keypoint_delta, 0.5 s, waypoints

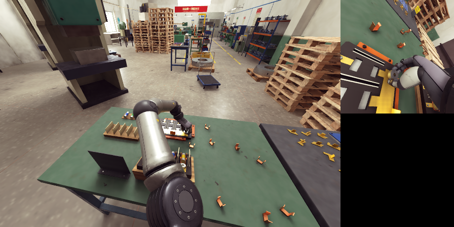R 103 563 526, 0 100 0, 83 0 -56, 21, tips 12 23 105, 20 56 105, 5 56 105, -8 36 47. Base. Head -80 38. Camera 1456, 0 62 79, 100 0 0

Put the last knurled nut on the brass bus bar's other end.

R502499500527501503471501498t503514496i499493498m500493498r500500500 B499500500
